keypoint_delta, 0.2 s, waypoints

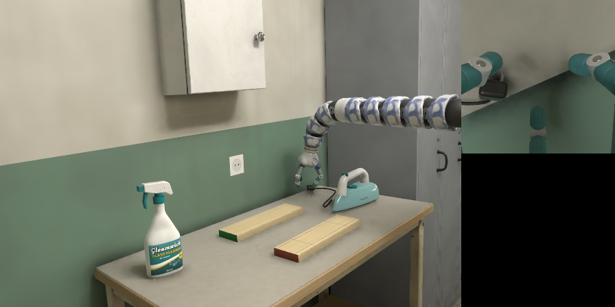R 304 444 1769, -17 97 19, -95 -22 23, 69, tips 0 -45 147, 35 20 147, -36 20 147. Camera 517, -1 16 99, 100 6 0

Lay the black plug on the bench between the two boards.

R536499544485499502502494514t500503499i496498499m504498499
